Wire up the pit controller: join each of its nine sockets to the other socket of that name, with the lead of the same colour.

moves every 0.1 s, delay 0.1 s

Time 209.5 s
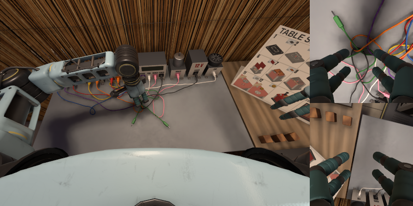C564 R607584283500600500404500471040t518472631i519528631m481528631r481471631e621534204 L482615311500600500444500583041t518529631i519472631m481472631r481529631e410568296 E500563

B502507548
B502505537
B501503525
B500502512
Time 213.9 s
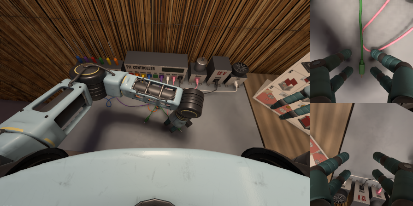C564 R607584283500600500404500471040t518472631i519528631m481528631r481471631e620534208 L526630286496600505580500560030t518522631i519476631m481478631r481524631e453571301 E500563

L499504499504500502500t500495500i500504500m500505500r500496500
Lt500495500i500504500m500505500r500496500
Lt500495500i500504500m500505500r500496500
Lt500495500i500504500m500505500r500496500
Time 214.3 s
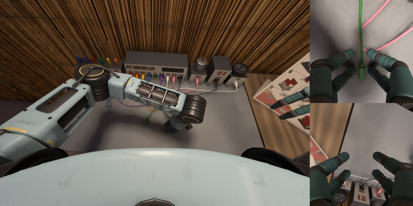C564 R607584283500600500404500471040t518472631i519528631m481528631r481471631e620534208 L526632286493599510580500560019t518516631i519481631m481483631r481520631e456571300 E500563

Lt500495500i500504500m500505500r500496500
Lt500495500i500504500m500505500r500496500
Lt500495500i500504500m500505500r500496500
Lt500495500i500504500m500502500r500496500
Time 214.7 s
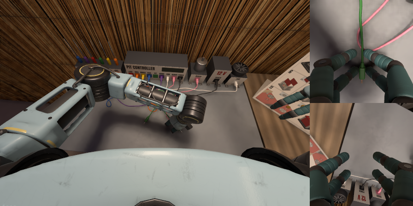C564 R607584283500600500404500471040t518472631i519528631m481528631r481471631e621534208 L526632286493599510580500560008t518510631i519485631m481488631r481515631e456571300 E500563

Lt500495500i500504501m500500499r500501501
Lt500494500i500504501r500502500
Lt500494500i500504501
Li500506500r500501500
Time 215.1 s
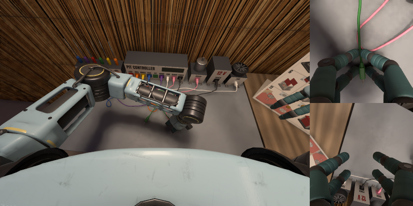C564 R607584283500600500404500471040t518472631i519528631m481528631r481471631e620534208 L526632286493599510580500560000t518504632i519490631m481488631r481515631e456571300 E500563

Li500508499m500499500
Li500509499
Li500510498
Lt500482489i500527484m500522489r500477489
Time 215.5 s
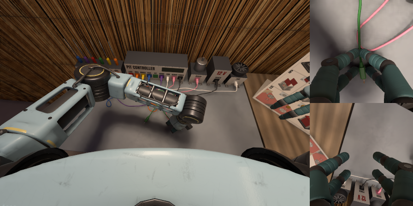C564 R607584283500600500404500471040t518472631i519528631m481528631r481471631e621534208 L526632286493599510580500560000t518503633i519491633m481488631r481516631e456571300 E500563

Lt500468476i500544462m500541470r500458471
Lt500461463i500550440m500547451r500451452
Lt500462465i500550441m500546452
Lm500546452r500453453
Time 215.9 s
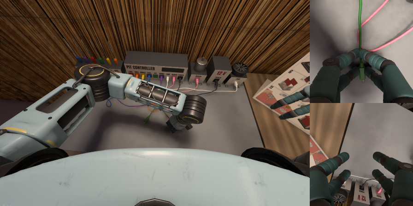C564 R607584283500600500404500471040t518472631i519528631m481528631r481471631e620534208 L526632286493599510580500560000t518501631i519493633m481491630r481512630e456571300 E500563

hold
Lt501464467
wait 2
L499488499t500464467
L498475499499499499500
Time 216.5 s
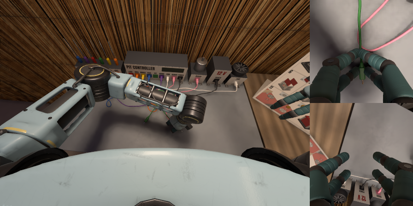C564 R607584283500600500404500471040t518472631i519528631m481528631r481471631e620534208 L526632286493599510580500560000t519500631i519492633m481491630r481512630e456571300 E500563

L493462502498493499500
L485457506498486499500
L470466514499478499500
L456481522499473499500
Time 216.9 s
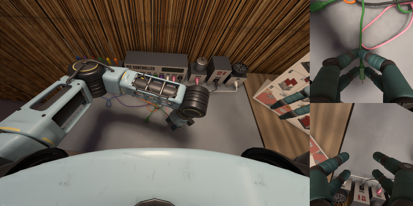C564 R607584283500600500404500471040t518472631i519528631m481528631r481471631e620534208 L523621287493599508575500566000t519500631i519492633m481491630r481512630e453567302 E500563

L447492527499469499500
L443498528499466499500
L442500528499463500500
L442500528500461500500
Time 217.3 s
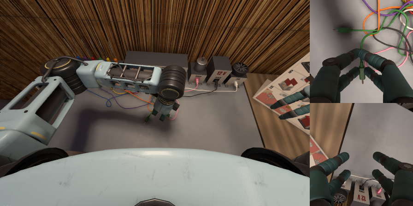C564 R607584283500600500404500471040t518472631i519528631m481528631r481471631e621534208 L507616296493600504547500588000t519500631i519492633m481491630r481512630e435567303 E500563

L442500528500459500500
L442500528500458499500t500468472i500548450m500543460r500456461
L442500528500457499500t500473478i500543460m500539469r500461470
L442500528500456499500t500478483i500537469m500533477r500467478
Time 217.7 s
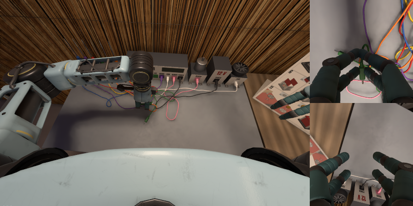C564 R607584283500600500404500471040t518472631i519528631m481528631r481471631e621534208 L486616307493600500497500600000t519500630i519492633m481491630r481512630e414567297 E500563

L443500528501457499500t500484488i500530478m500526485r500474485e460493474
L443500528501457499500t500490493i500521487m500518492r500482492e464491474
L443500527501459500500t500496497i500511494m500508497r500492497
L443500527501460500500t500500499i500504498m500503499r500498499
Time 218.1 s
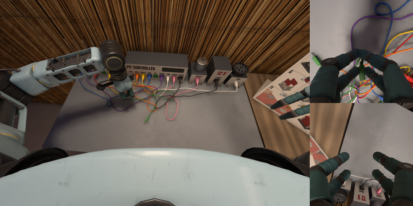C564 R607584283500600500404500471040t518472631i519528631m481528631r481471631e621534207 L466616318496600497445501584000t518502630i519492632m481490630r481512630e398565287 E500563

L443500527502462500500r500497499
L444500528502464500500t500499499i500504498
L444500528502467500500t500502500
L446503529502470500500
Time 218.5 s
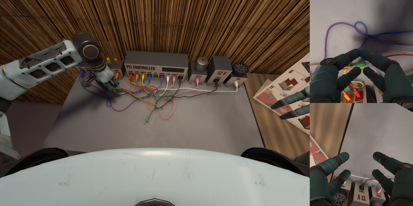C564 R607583283500600500404500471040t518472631i519528631m481528631r481471631e621534208 L445616328499600497412500547000t518504630i519492631m481492630r481511630e389563279 E500563

L454512531502475500500t500501499i500503498
L464521532502480500500t500503501i500498501m500501502r500499502
L479526528502487501500t500503501i500498501
L492524520502494501500t500503501m500502501r500497501
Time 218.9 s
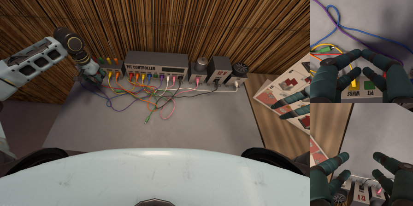C564 R607583283500600500404500471040t518472631i519528631m481528631r481471631e621534208 L428620340501600498401501515000t518507630i519492631m481493630r481510630e387563276 E500563

L500516511502499501500t500501500i500501500m500503500r500495500
Lt500499500r500495500
Li500502500m500502500
Lt500496497i500510495m500512494r500487494
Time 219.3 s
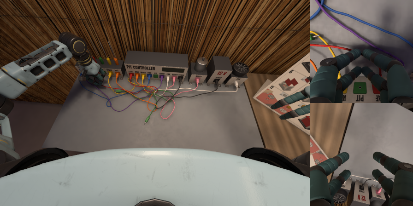C564 R607583283500600500404500471040t518472631i519528631m481528631r481471631e621534207 L426626346500600500400500510001t518509631i519492631m481494631r481507632e390565278 E500563

L500500499t500480488i500532477m500534476r500466476
Lt500470476i500543456m500546453r500454453
Lt500474481i500538464m500542460r500459460
Lt500481487i500531474m500535470r500465470
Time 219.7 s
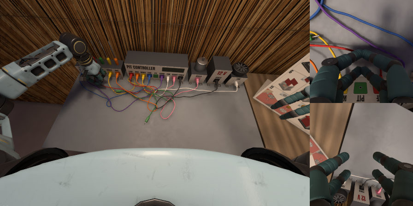C564 R607583283500600500404500471040t518472631i519528631m481528631r481471631e621534208 L426626346500600500401500510000t518505628i519497629m481496631r481505631e390565278 E500563

L501500499t500487492i500524482m500528479r500472479
Lt500493496i500516489m500520486r500480486
Lt500499499i500507496m500511493r500489493
Lt500505502i500497501m500501499r500499499
Li500496501m500500499r500499499
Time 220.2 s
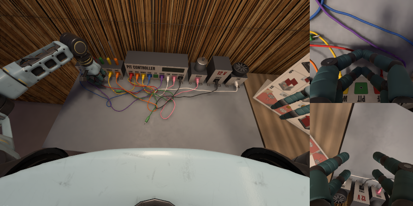C564 R607583283500600500404500471040t518472631i519528631m481528631r481471631e621534208 L426626346500600500401500510000t518508628i519496629m481495630r481506630e390565279 E500563

Lt500503501
Lt500499499i500502499m500504497r500496497
Lt500482490i500526483m500526481r500474481
Lt500469479i500540462m500540460r500460460
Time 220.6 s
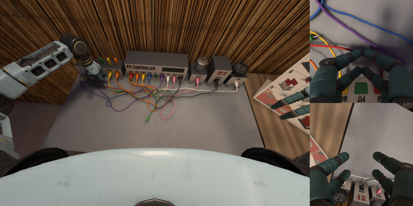C564 R607583283500600500404500471040t518472631i519528631m481528631r481471631e621534208 L426626346500600500401500510002t518511629i519493629m481494630r481507630e390565279 E500563

Lt500469475i500540454m500541451r500458451
Lt500475481i500535464m500537461r500463461
Lt500480486i500529473m500531471r500469471
Lt500486491i500523481m500524479r500475479
Lt500492495i500515488m500517487r500482487
Lt500498499i500507496m500509495r500490495
Lt500504502i500497501m500500501r500499500
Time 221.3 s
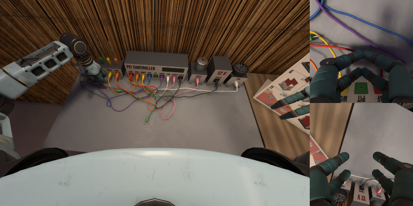C564 R607583283500600500404500471040t518472631i519528631m481528631r481471631e621534208 L426626346500600500401500510000t518508626i519497626m481495626r481506627e390565279 E500563

Lt500506503i500493503m500497502r500503502
hold
Lt500492497i500511494m500513493r500487493
Lt500475485i500533474m500533473r500467473
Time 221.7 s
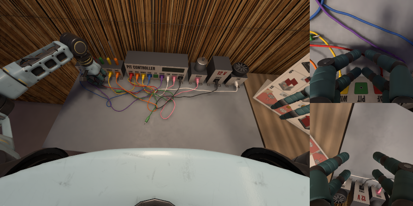C564 R607583283500600500404500471040t518472631i519528631m481528631r481471631e621534208 L426626346500600500401500510005t518513629i519492629m481493628r481508629e390565279 E500563

Lt501466473i500542453m500541452r500458452
Lt501473479i500536463m500537459r500462459
Lt500478485i500530472m500532469r500467469
Lt499484490i500524481m500526478r500473478
Lt500489494i500517488m500520486r500479485
Lt500495497i500509494m500513492r500487492
Lt500501501i500500499m500505498r500495498
Lt500506503i500492504m500497503r500503502
hold
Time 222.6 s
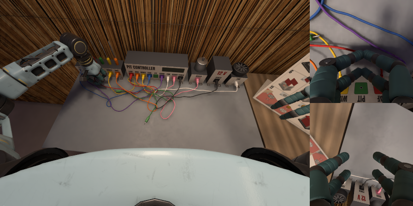C564 R607583283500600500404500471040t518472631i519528631m481528631r481471631e621534208 L426626346500600500401500510000t518509627i519497625m481495626r481506627e390565279 E500563

Lt500496499i500505498m500507496r500492496
Lt500478488i500529479m500530477r500470478
Lt500466475i500542457m500540455r500459456
Lm500539455r500461456
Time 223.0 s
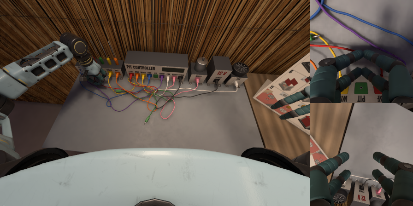C564 R607583283500600500404500471040t518472631i519528631m481528631r481471631e621534208 L426626346500600500401500510000t518508627i519498626m481495627r481506627e390565279 E500563

Lt500476483i500532470m500534466r500466466
Lt500481488i500526478m500529475r500471475
Lt500487492i500519486m500523483r500477483
Lt500492496i500511492m500516490r500484490
Lt500498499i500503498m500508496r500492496
Lt500504502i500494503m500499501r500500501
Lt500506503i500493504m500497503r500503503
Lt500504502m500498502r500502502
Lt500490495i500513492m500515491r500485491
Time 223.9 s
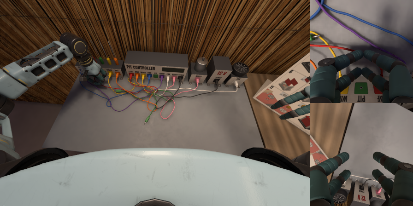C564 R607583283500600500404500471040t518472631i519528631m481528631r481471631e621534208 L426626346500600500401500510002t518512629i519494627m481493628r481508628e390565279 E500563

Lt500473483i500534472m500535470r500465470
Lt500466473i500542454m500541451r500458452
Lt501473480i500535465m500537460r500463461
Lt501478486i500529474m500531470r500468470
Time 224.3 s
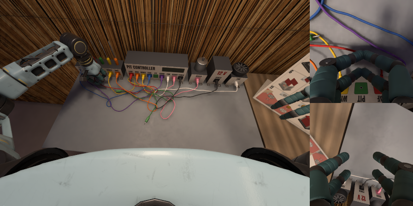C564 R607583283500600500404500471040t518472631i519528631m481528631r481471631e621534208 L426626346500600500401500510000t519508627i519499624m481496626r481505626e390565279 E500563

Lt501484490i500522482m500526478r500474478
Lt500489494i500515489m500519486r500480486
Lt500495498i500507495m500512493r500488493
Lt500501501i500499501m500504499r500496499
Lt500506503i500492504m500497503r500503503
Lt500505503
Lt500499501i500501501m500503499r500497499
Lt500480490i500526483m500527481r500473481
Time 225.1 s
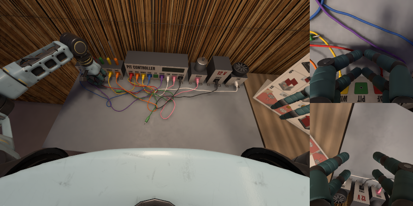C564 R607583283500600500404500471040t518472631i519528631m481528631r481471631e621534208 L426626346500600500401500510004t519513629i519493628m481493629r481508629e390565279 E500563

Lt500468477i500541462m500540460r500460460
Lt500470475i500538458m500539454r500460455
Lt500476482i500532469m500534465r500465466
Lt500481487i500526477m500529474r500471474
Lt500486491i500519485m500523482r500477482
Lt500492496i500511493m500516490r500484490
Lt500498499i500502498m500508496r500492496
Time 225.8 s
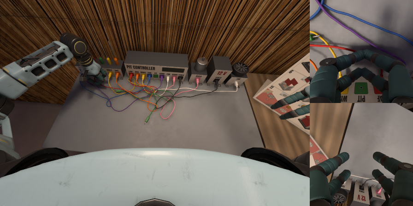C564 R607583283500600500404500471040t518472631i519528631m481528631r481471631e621534208 L426626346500600500401500510000t519509627i519499624m481496626r481506626e390565279 E500563

Lt500504502i500494503m500499501r500500501
Lt500505503i500492504m500497502r500503502
Lr500502502
Lt499490496i500513493m500515492r500485492
Lt499473483i500534472m500534471r500465471
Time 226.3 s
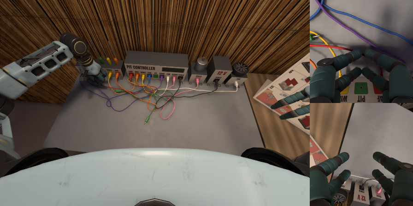C564 R607583283500600500404500471040t518472631i519528631m481528631r481471631e621534208 L426626346500600500401500510005t519513630i519492628m481493628r481509628e390565279 E500563

Lt500466472i500542454m500541452r500458452
Lt500473479i500535465m500537460r500462460
Lt500478485i500529475m500531470r500468470
Lt500484490i500522483m500525479r500473478
Lt500489494i500515490m500519487r500480486
Lt500495498i500507496m500512493r500488493
Lt500501501i500498501m500504499r500496499
L500494499t500503501i500495502m500500501r500499500
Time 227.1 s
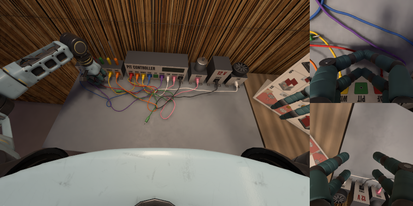C564 R607583283500600500404500471040t518472631i519528631m481528631r481471631e621534208 L426626346500600500401500510000t518509627i519499624m481496626r481506627e390565279 E500563

L500483497t500510503i500486505m500490503r500509503e497491499
L504474495500494500500t500520504i500474506m500477504r500522504
L515473490500479500500t500521502i500473504m500473503r500526503
L525478488500464500500t500513501i500481502m500480502r500519502
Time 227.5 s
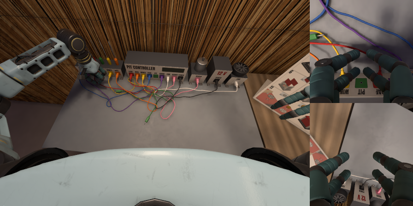C564 R607583283500600500404500471040t518472631i519528631m481528631r481471631e621534207 L427622345500600500400500508018t518520631i519486629m481486629r481515630e389563278 E500563

L530487488500456500500t500504499i500492500m500491500r500508500
L530495489500454500500i500498500m500498500
L529502489500453499500t500498500i500501500m500501500r500499500
L528505489500453499500
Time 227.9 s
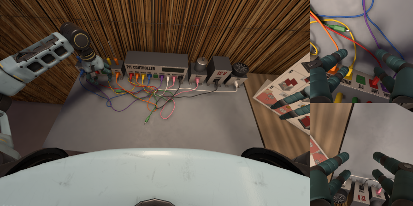C564 R607584283500600500404500471040t518472631i519528631m481528631r481471631e621534208 L436616341499600500408499460047t518532631i519469631m481468631r481532631e390563280 E500563

L527507490500453499500t500498500i500502500m500502500r500498500e509506508
L527509490500453500500
L528511490500454500500
L528513490500458499500t500499500m500501500r500499500
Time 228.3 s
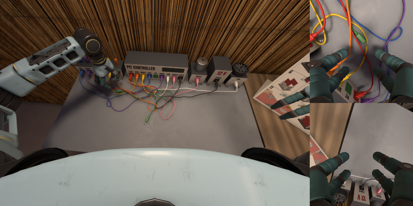C564 R607583283500600500404500471040t518472631i519528631m481528631r481471631e621534208 L447618338499600500447500415044t518530631i519470631m481470631r481530631e394566283 E500563

L525513491501465499500i500501500m500501500r500499500
L520511492500475499500
L511506495500486500500t500499500i500502501m500502500r500498500
L504502497
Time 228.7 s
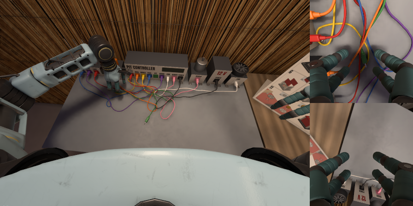C564 R607584283500600500404500471040t518472631i519528631m481528631r481471631e621534207 L456623335499600500490500400042t518529631i519471631m481470631r481530631e398570285 E500563

Li500501500m500501500
hold
L499500499
hold
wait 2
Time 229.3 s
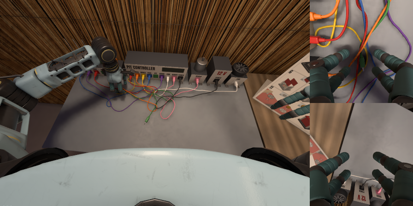C564 R607584283500600500404500471040t518472631i519528631m481528631r481471631e621534208 L457624334499600499495499400040t518528631i519472631m481472631r481528631e399571286 E500563

L499500499
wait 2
L498501491501502501500t500496500i500503500m500504500r500496500
L498504483501503502500t500495500i500510500m500505500r500494500
L498507479500503504500t500495500i500505500m500505500
L499510481500501505500t500495500i500505500m500505500r500494500
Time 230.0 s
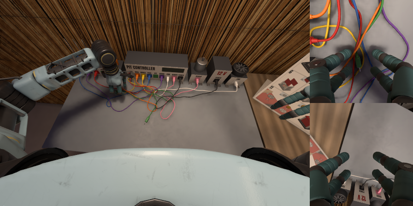C564 R607584283500600500404500471040t518472631i519528631m481528631r481471631e621534207 L457625330498600501492500400031t518524631i519477631m481475631r481524631e397571284 E500563

L500512488500500506500t500495500i500504500m500505500r500495500
L500513494500500506500t500499500i500501500m500501500r500498500
L500511498t500490497i500515495m500515495r500485495
L500508501500500503500t500499500i500501500m500502500r500498500
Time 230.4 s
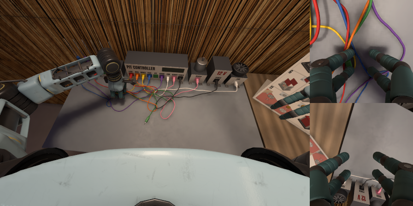C564 R607584283500600500404500471040t518472631i519528631m481528631r481471631e621534208 L457629327490600500492500400023t518520631i519481631m481479631r481519631e398573284 E500563

L500504506t500491497i500514495m500514495r500486495
L500501510t500503501i500495502m500496502r500505502
L500500513500500499500
L500501513500500497500
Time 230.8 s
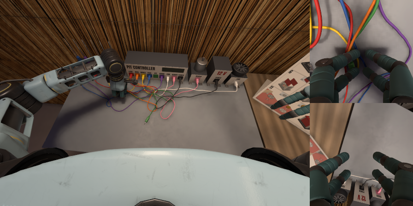C564 R607584283500600500404500471040t518472631i519528631m481528631r481471631e621534208 L457631329488599500492499400011t518515630i519488629m481488629r481512630e400574286 E500563

L500503510500500494500i500494502m500494502r500504501
L498505507500500491500i500495501
L497507504500500489500m500492502e490499492
L497507501499500489500i500496501m500490503
